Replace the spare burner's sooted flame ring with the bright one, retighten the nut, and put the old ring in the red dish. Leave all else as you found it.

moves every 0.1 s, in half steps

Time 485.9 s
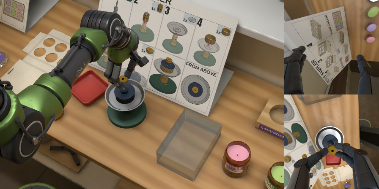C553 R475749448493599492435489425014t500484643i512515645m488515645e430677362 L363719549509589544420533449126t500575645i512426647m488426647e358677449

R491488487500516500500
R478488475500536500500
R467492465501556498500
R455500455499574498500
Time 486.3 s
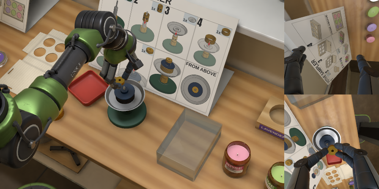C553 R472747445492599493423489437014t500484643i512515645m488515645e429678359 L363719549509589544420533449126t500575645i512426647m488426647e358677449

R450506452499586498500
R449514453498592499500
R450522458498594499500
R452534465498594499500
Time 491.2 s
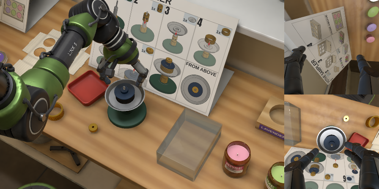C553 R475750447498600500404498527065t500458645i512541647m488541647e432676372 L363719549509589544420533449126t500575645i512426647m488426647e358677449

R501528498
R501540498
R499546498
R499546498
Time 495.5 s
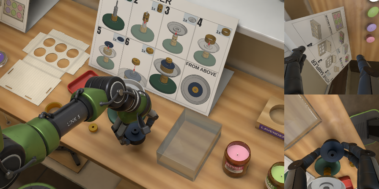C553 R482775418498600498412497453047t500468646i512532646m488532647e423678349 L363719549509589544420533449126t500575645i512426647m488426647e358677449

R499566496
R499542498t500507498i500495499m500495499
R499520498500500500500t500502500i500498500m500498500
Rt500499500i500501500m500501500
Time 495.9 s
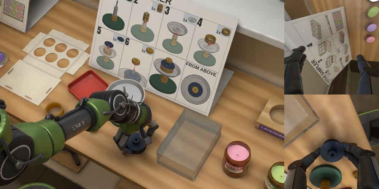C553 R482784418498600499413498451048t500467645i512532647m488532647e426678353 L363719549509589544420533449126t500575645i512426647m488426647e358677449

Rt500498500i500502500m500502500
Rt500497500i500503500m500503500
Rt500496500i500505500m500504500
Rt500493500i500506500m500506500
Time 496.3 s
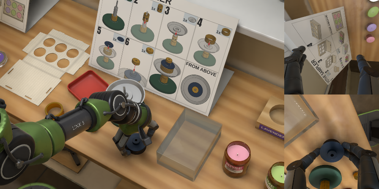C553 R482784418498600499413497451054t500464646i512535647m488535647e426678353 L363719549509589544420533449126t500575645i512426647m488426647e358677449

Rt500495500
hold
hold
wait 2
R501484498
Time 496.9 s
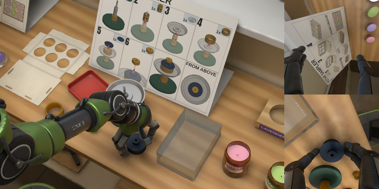C553 R482784418498600499413497451063t500459646i512539647m488539647e426678353 L363719549509589544420533449126t500575645i512426647m488426647e358677449

R499468498
R494440498
R485422495501496498500t500499500i500501500m500501500
R452416492501484498500
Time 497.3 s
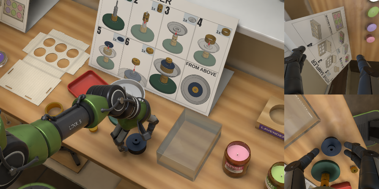C553 R482777418498600499413498451063t500459646i512540647m488540647e423678349 L363719549509589544420533449126t500575645i512426647m488426647e358677449

R416426487503472497500
R380446489503460497500i500501500
R363464498503452497500
R360486523502446501500
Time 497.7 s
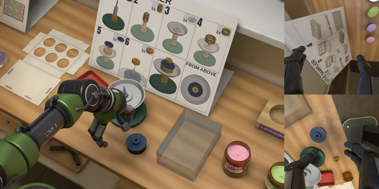C553 R465766417501600500424501435065t500458646i512540647m488540647e417676334 L363719549509589544420533449126t500575645i512426647m488426647e358677449

R366504550501442502500
R380518579499442504500
R391528599499442504500
R394528608497442503500
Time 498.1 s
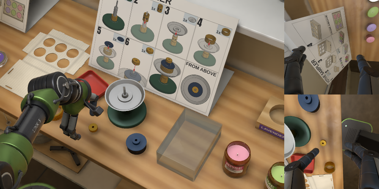C553 R445768427501600499449500414065t500458646i512541647m488540647e423676335 L363719549509589544420533449126t500575645i512426647m488426647e358677449

R394528608497442503500
R395524598499446504500
R399522585499450502500
R421520562499462502500
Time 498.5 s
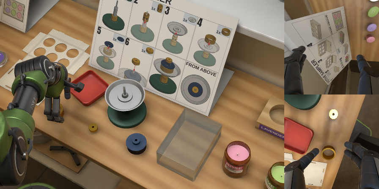C553 R428772444500600498478498403065t500458646i512541647m488540647e426678350 L363719549509589544420533449126t500575645i512426647m488426647e358677449

R446518542499472502500
R471514521
hold
hold
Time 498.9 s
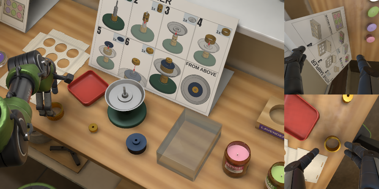C553 R421775449500600497490497401065t500458646i512541647m488540647e425678358 L363719549509589544420533449126t500575645i512426647m488426647e358677449

R498500499502500501500
hold
hold
hold
R500510494
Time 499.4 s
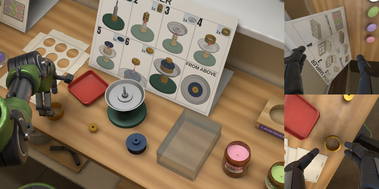C553 R421775450500600498490498401065t500458646i512541647m488540647e425678358 L363719549509589544420533449126t500575645i512426647m488426647e358677449

R500520492
R501530490
R502532492
R502532494
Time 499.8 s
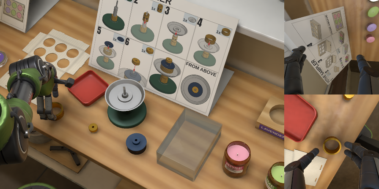C553 R421779449500600498490498401065t500458646i512541647m488540647e425678359 L363719549509589544420533449126t500575645i512426647m488426647e358677449

R501528498
R501520498
R500512500
hold
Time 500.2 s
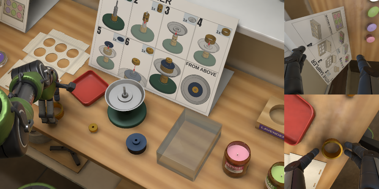C553 R421783449500600498490498401065t500458646i512541647m488540647e425678362 L363719549509589544420533449126t500575645i512426647m488426647e358677449

R499502498
hold
Rt500504500i500496500m500496500
Rt500512500i500488500m500488500
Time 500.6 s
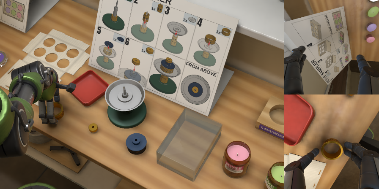C553 R421784449500600498490498401061t500460646i512539647m488538647e425678362 L363719549509589544420533449126t500575645i512426647m488426647e358677449

Rt500504500i500497500m500497500
Rt500502500i500498500m500498500
Rt500501500i500499500m500499500
Rt500507499i500495499m500494499
Rt500512497i500491498m500490498
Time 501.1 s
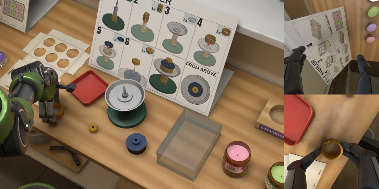C553 R421784449500600498490498401049t500466646i512533647m488533647e425678362 L363719549509589544420533449126t500575645i512426647m488426647e358677449

Rt500501500i500499500m500499500
Rt500505499i500496500m500496499
Rt500510498i500492499m500492498
Rt500514497i500489498m500489498
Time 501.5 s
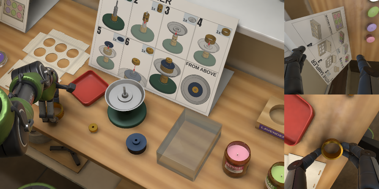C553 R421784449500600498490498401047t500468645i512532646m488532646e425678362 L363719549509589544420533449126t500575645i512426647m488426647e358677449

R501492498
R501482498m500489498
R501470498i500489498
R499464498
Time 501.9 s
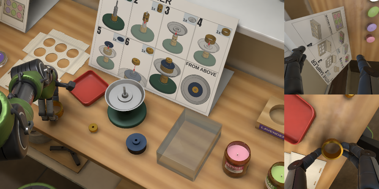C553 R421781449500600498490498401046t500468645i512532646m488532647e425678361 L363719549509589544420533449126t500575645i512426647m488426647e358677449

R499464498
R499468498
hold
hold
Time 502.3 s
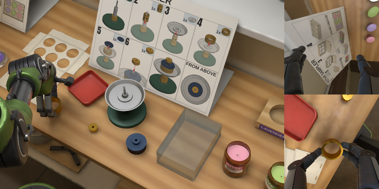C553 R421776449500600498490498401046t500468645i512532646m488531647e425678357 L363719549509589544420533449126t500575645i512426647m488426647e358677449

hold
hold
R509490498500504500500
R521478498500508500500
R547460495498518499500
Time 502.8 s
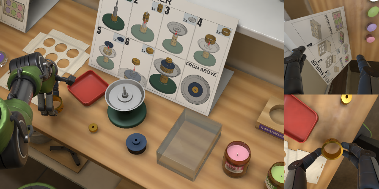C553 R423774449500600498487498401046t500468645i512532646m488531647e425678357 L363719549509589544420533449126t500575645i512426647m488426647e358677449

R573444495498528499500
R597430491498536499500
R609422491498542499500
R619422492498544499500
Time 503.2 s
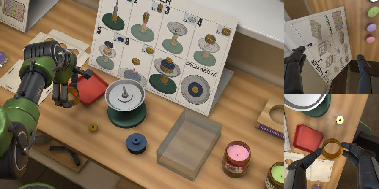C553 R439763448499600497467496406046t500468645i512532646m488531647e425678352 L363719549509589544420533449126t500575645i512426647m488426647e358677449

R623424493498544499500
R629428495500542500500
R630434497501540498500
R627446501501536496500
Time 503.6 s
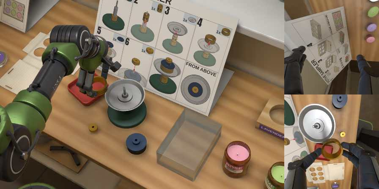C553 R460752447497600497446496416046t500468645i512532646m488531647e426678353 L363719549509589544420533449126t500575645i512426647m488426647e358677449

R616458502501532496500
R589476502501522496500
R561494499501514498500
R532502499501508498500
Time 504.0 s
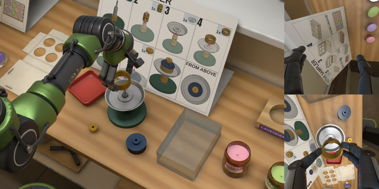C553 R474749448498600498435497424046t500468645i512532646m488531647e428678358 L363719549509589544420533449126t500575645i512426647m488426647e358677449

hold
hold
hold
hold
R499512498
